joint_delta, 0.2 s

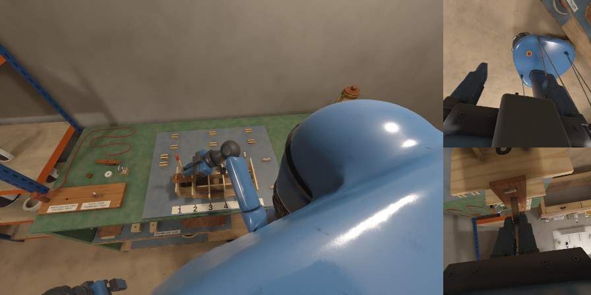R joints 16 -7 125 52 -94 -58, 457 -142 1053, 44 69 -57, -84 54 0, 11. L joints 19 -22 137 0 -115 -19, 271 281 954, 0 0 -100, 0 -100 0, 94. Torso joints 764. Base. Head -38 53. Camera 89 -46 1682, 47 -37 -80, -62 -79 0

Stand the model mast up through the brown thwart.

R500501499500500500519 L500501500500500500500 B500500500
